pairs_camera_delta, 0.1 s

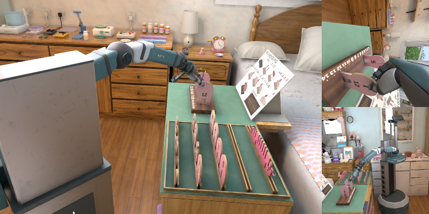R 213 -125 1378, 67 66 35, 2 -48 88, 6, tips 14 37 125, 20 58 125, 4 58 125. Base. Camera 706, 3 -87 -49

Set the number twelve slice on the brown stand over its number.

position x=-11 y=-17 z=-8 rotation rx=+0.1 ry=-0.3 rz=-0.3 grip=+15 thumb thumb_x=+1 thumb_y=-8 thumb_z=+0 index index_x=+0 index_y=+8 index_z=+0 middle middle_x=+0 middle_y=+6 middle_z=+0 | base forward=+0 left=+0 turn_left=+0.0
